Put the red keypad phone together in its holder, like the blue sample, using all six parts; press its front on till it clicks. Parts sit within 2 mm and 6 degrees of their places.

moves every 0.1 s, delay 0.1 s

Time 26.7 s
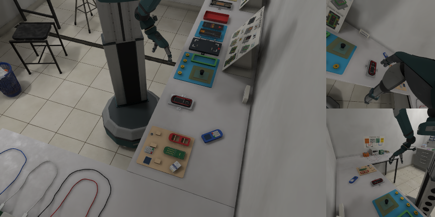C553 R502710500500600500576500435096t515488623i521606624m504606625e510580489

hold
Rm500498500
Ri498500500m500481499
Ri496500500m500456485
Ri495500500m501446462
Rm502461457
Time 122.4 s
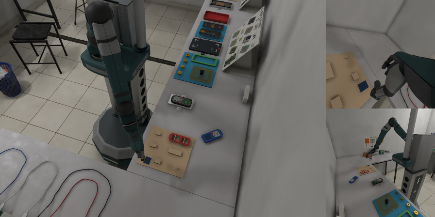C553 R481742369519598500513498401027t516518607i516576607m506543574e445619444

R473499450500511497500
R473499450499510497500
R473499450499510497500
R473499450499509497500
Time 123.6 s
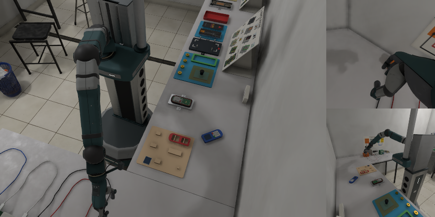C553 R453741312529595491475499403027t516518607i516576607m506543574e433648421

hold
hold
R500500500500500500500 B497500500
B489500501
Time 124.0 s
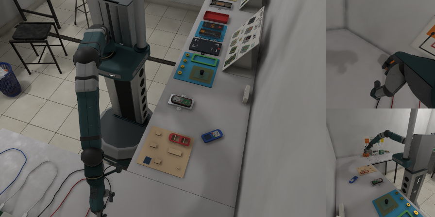C553 R452741310529595490474498403027t516518607i516576607m506543574e432649421

B476500501
B463500500
B452500500
B444500500
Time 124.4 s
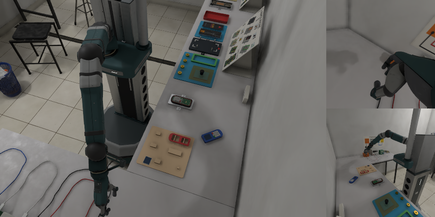C553 R456741318529595491474499403027t516518607i516576607m506543574e436649428

B437500501
B432500501
B431500501
B432500500
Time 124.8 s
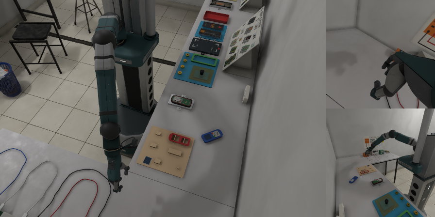C553 R466741341529595491474498403027t516518607i516576607m506543574e446649451

B436500500
B443500500
B452500500
R499501499 B463500500
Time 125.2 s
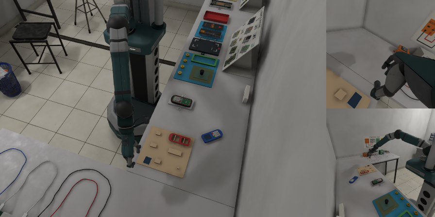C553 R476741365529595490474498403027t516518607i516576607m506543574e456649475

B475500500
B488500500
hold
hold
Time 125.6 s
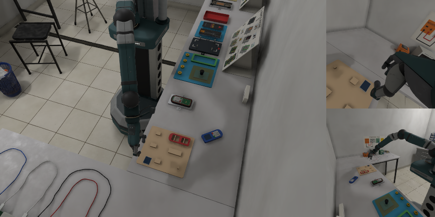C553 R481741376529595490474498403027t516518607i516576607m506543574e460649486

hold
hold
hold
hold
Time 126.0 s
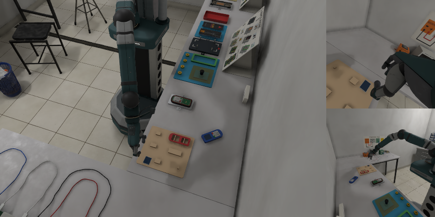C553 R481741376529595491474498403027t516518607i516576607m506543574e460649486

R504516499
R508533498500499500500
R511546497
R511548496500499500500
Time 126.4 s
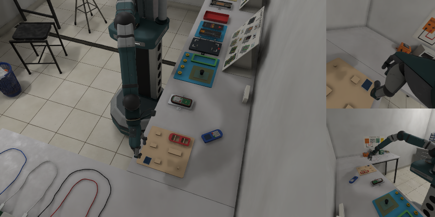C553 R482747375529595491475499403027t516518607i516576607m506543574e461654484

R509542498
R506534499
R502525499499500500500
R501519500
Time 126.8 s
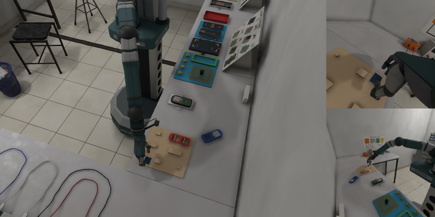C553 R486764374530595492476499403027t516518607i516576607m506543574e463668481

R500513500
R500509500500500500500
hold
R499501500
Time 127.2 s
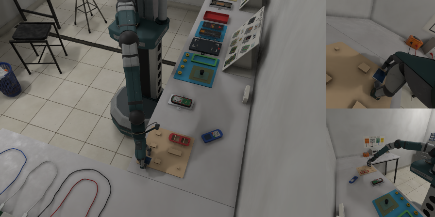C553 R486770374530595492476499403027t516518607i516576607m506543574e463674481

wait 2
Rt500505500i500495500
hold
Rt500505500i500495500
Ri501495501
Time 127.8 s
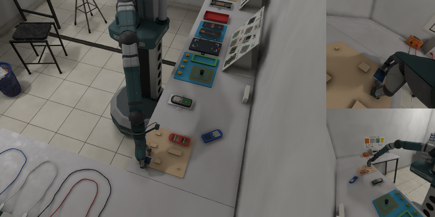C553 R486770374530595492476499403023t517520607i517572607m506543574e463674481

Rt499499500i500500501
Rt499500499i500498499m500500499
R500499500t499501499m500500497
R500495500t500503499i501496499
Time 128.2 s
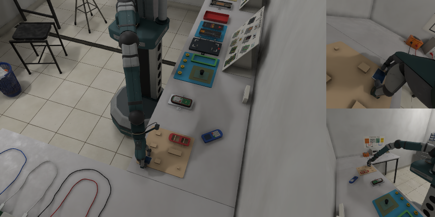C553 R486770374530595491476499403022t517520606i517571608m506543574e463674481

R500488500m500500497
R500483500i500497499m500500497
R501477501m500500497
R503472503
